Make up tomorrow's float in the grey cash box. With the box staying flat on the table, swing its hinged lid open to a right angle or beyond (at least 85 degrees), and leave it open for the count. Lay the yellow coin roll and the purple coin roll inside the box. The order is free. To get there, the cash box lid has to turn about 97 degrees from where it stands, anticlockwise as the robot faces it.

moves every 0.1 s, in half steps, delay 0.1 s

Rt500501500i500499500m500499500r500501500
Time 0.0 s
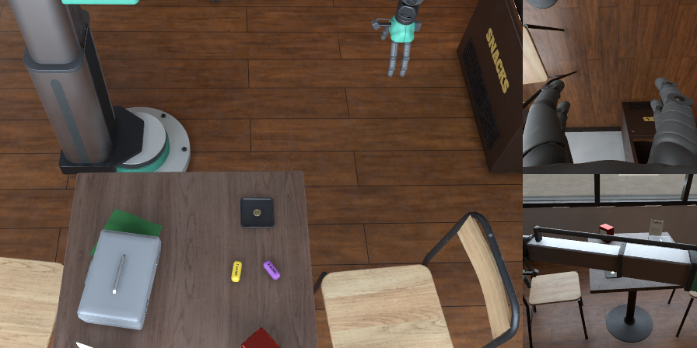C559 R616849566500600500498500600126t518426647i518574647m482574647r482426647e592788573

R481500487500504498500t500509500i500491500m500491500r500509500
R452500466500510494500t500512500i500488500m500488500r500512500
R422498448498516490500t500511500i500489500m500489500r500511500
R405498437499520488500t500508499i500490499m500490499r500510499
R397498431501522488500t500506500i500489500m500489500r500511500
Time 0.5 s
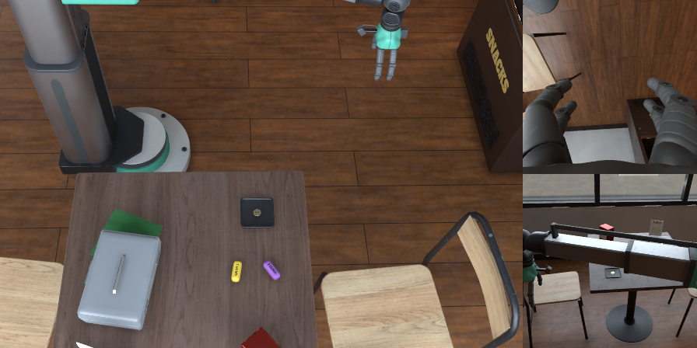C559 R603849558505600499507500600107t518439647i518561647m482561647r482439647e580788568

R395498427501524486500t500505500i500489500m500489500r500511500
R395496427501524486500t500506500i500495500m500495500r500505500
R395496429501522488500t500507500i500496500m500496500r500504500
R395496429501522488500t500500501i500495500m500495500r500505500
R395494429501522486500t500511501i500476498m500476498r500524498
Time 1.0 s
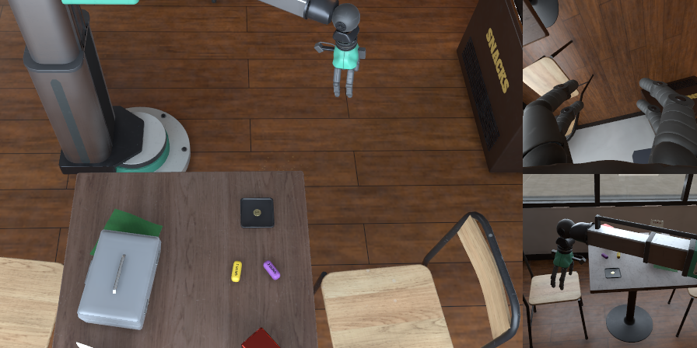C559 R575848537518598498529497596086t518448647i518550647m482550647r482450647e545788552

R393494427503524486500t500503500i500499500m500499500r500501500
R393494427505524486500t500508499i500493500m500493500r500507500
R393494427503522486500t500498499i500512500m500512500r500488500
R393492427503522486500
R393492427505522486500
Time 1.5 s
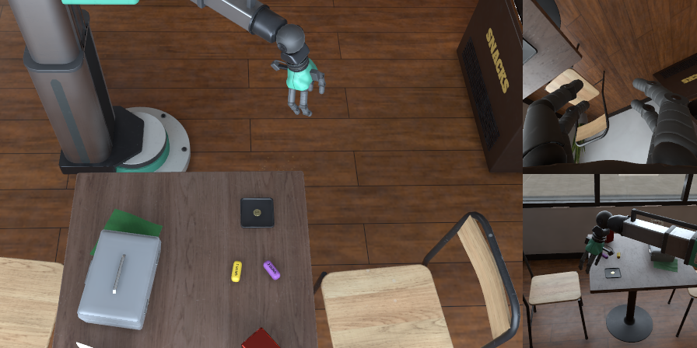C559 R545846517531595496548488587074t518453647i518543647m482543647r482457647e511788537

R393490427507522488500
R393490429507522486500
R393490427507522486500
R393490427507520486500
R395488427507520486500
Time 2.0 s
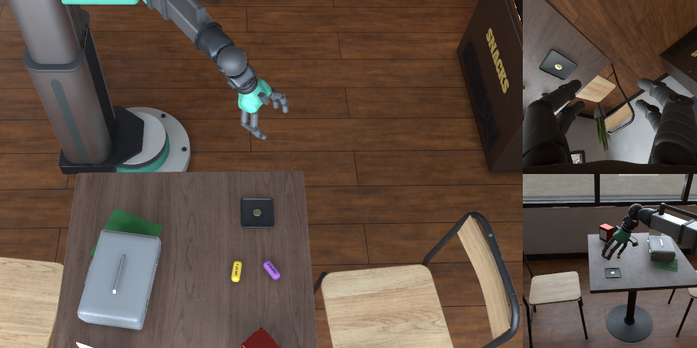C559 R516843496543590495562475574081t518452647i518549646m482549646r482451646e478788521

R395486427509522486500
R393486427509522486500
R393488427509520486500
R393488427511520486500
R395486427511520484500
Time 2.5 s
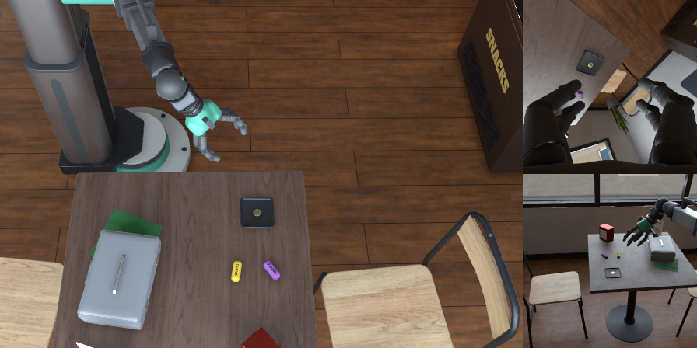C559 R487839475554584493571459558081t518451647i518549646m482549646r482451646e448787505

R395486427511518484500
R393486429511518484500
R393484427511518486500
R395482427513518487500
R395482427513518485500
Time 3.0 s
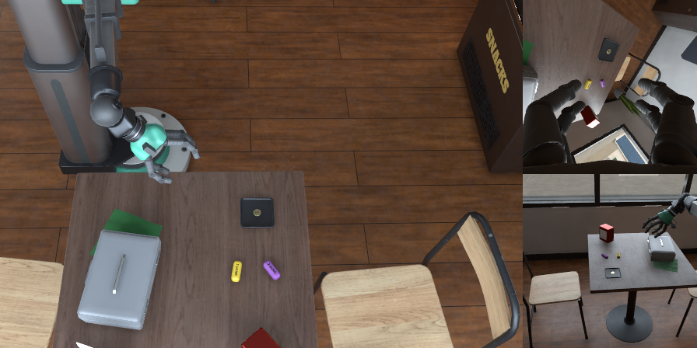C559 R457834454564576491572443539081t518451647i518549646m482549646r482451646e418788486

R393482427515518485500
R393482427515518485500
R395482427515516485500
R395482427515516485500
R395480427515516485500
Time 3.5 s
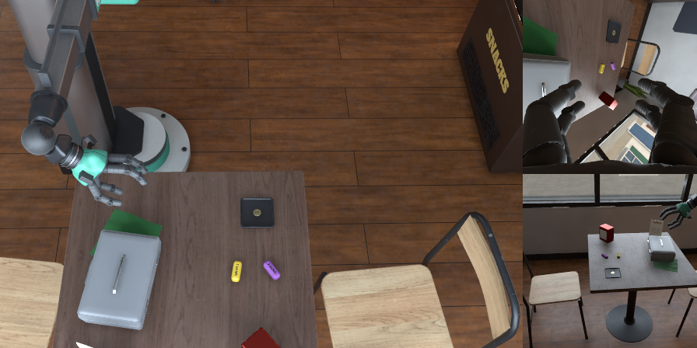C559 R428829434574567490568429518081t518451647i518549646m482549646r482451646e388787467

R395480427515514485500
R399480429515514485500
R403480433515514485500
R417484444513510487500
R432486453510508490500
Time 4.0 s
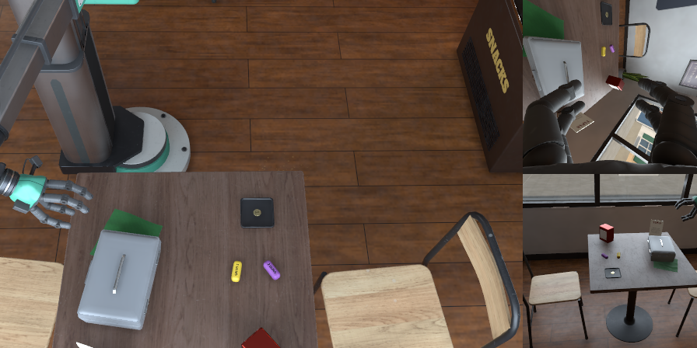C559 R400823414581557489558418498081t518451647i518549646m482549646r482451646e358787447

R455490468508506494500
R481494487
R496500498
hold
hold
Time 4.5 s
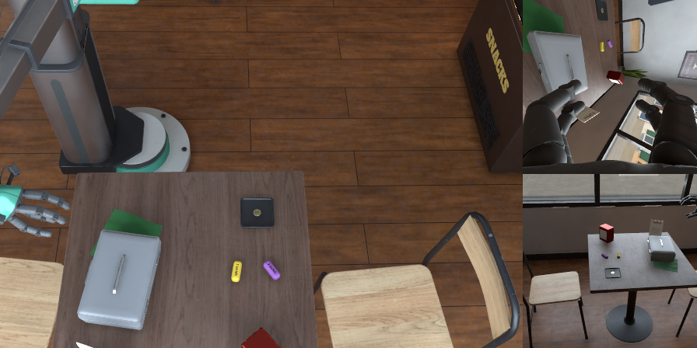C559 R392821408583555489554416493081t518451647i518549646m482549646r482451646e347787439

R500500498
hold
R500500500
hold
hold
hold
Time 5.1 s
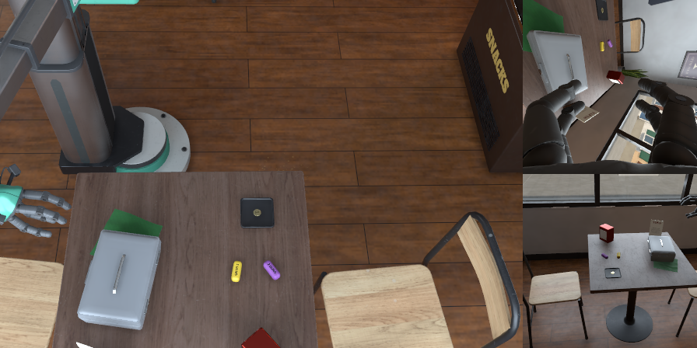C559 R392821408583555489554416493081t518451647i518549646m482549646r482451646e348787439

R500502500
R500508500e500510502
R500518500e498520502
R500528500e498530502
R500536500e500536502
R500544500e500540502
R500550500e502542500
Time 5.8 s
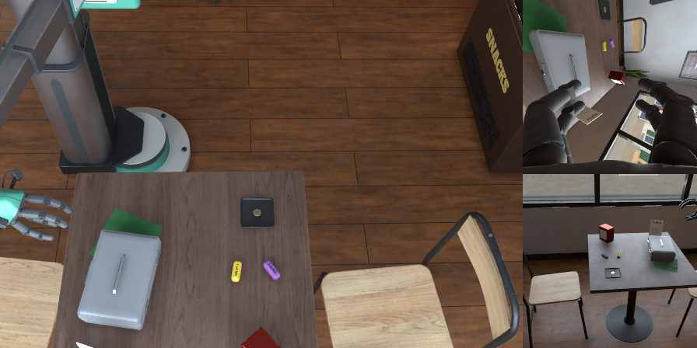C559 R392827408583555489554416493081t518451647i518549646m482549646r482451646e348793439

R500554500e504544500
R500552500e502542500
R500550500e502542500
R500546500e500542502
R500548500e500542500
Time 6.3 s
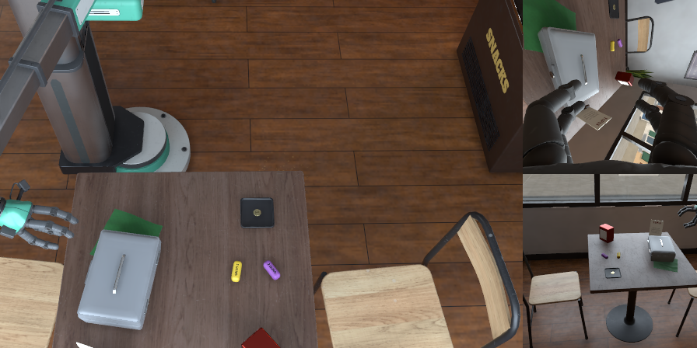C559 R392840408582556489556417493081t518451647i518549646m482549646r482451646e348806439

R500550500e500542500
R500548500e502542500
R500548500e500542502
R500548500e500542502
R500548500e500542500
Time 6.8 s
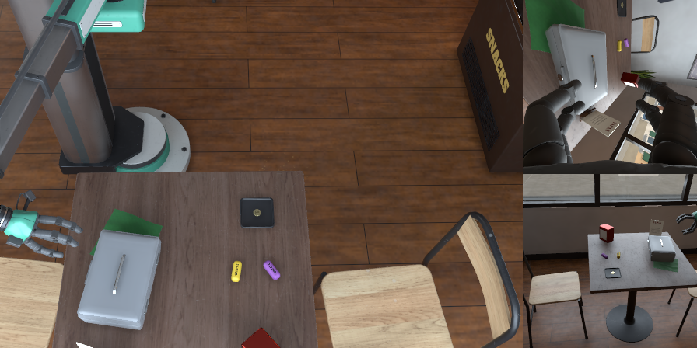C559 R392853408582556489556417493081t518451647i518549646m482549646r482451646e348818439

R500548500e500542500
R500548500e500542502
R500550500e502542500
R500548500e500542500
R500548500e500542500
